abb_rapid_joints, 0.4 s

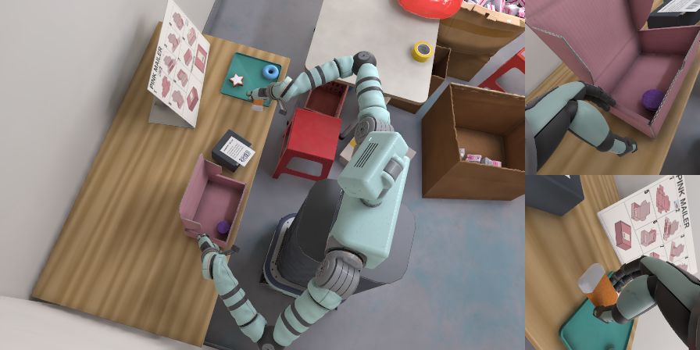R joints 33 82 -41 116 58 -66 56, 484 -386 898, 7 -31 -95, 98 21 0, 37, tips 13 15 104, 17 64 105, 3 65 105. L joints 23 51 -15 114 90 -87 43, 444 222 890, -21 -23 -95, -90 42 10, 60, tips 13 -3 104, 18 -76 105, 3 -75 105. Torso joints 254. Base. Camera 303 481 2380, 4 -36 -93, -94 -32 8
T_ROB_R: MoveAbsJ [32.9,81.7,-40.8,115.8,58.1,-66.4,55.6], vmax, fine, tool0;
T_ROB_R: g_MoveTo 37.2;
T_ROB_R: Set_thumb [12.8,14.7,104.3];
T_ROB_R: Set_index [17.2,64.3,105.0];
T_ROB_R: Set_middle [2.9,64.8,104.9];
T_ROB_L: MoveAbsJ [23.4,50.7,-15.0,113.8,90.1,-87.4,43.4], vmax, fine, tool0;
T_ROB_L: g_MoveTo 60.4;
T_ROB_L: Set_thumb [13.3,-2.6,104.3];
T_ROB_L: Set_index [18.1,-75.7,105.0];
T_ROB_L: Set_middle [3.0,-75.4,104.8];
Set_torso [254.3];
Set_base [0.0,0.0,0.0];

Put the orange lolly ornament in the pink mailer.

T_ROB_R: MoveAbsJ [39.0,74.3,-43.3,125.0,59.9,-77.2,57.5], vmax, fine, tool0;
T_ROB_R: g_MoveTo 22.4;
T_ROB_R: Set_thumb [13.7,29.2,101.8];
T_ROB_R: Set_index [17.0,54.6,103.3];
T_ROB_R: Set_middle [3.2,59.5,103.8];
T_ROB_L: MoveAbsJ [23.7,50.5,-15.8,113.1,90.2,-87.9,43.5], vmax, fine, tool0;
T_ROB_L: g_MoveTo 61.0;
T_ROB_L: Set_thumb [13.2,-2.5,104.2];
T_ROB_L: Set_index [17.5,-77.4,105.1];
T_ROB_L: Set_middle [3.0,-75.5,104.8];
Set_base [0.2,0.0,0.0];
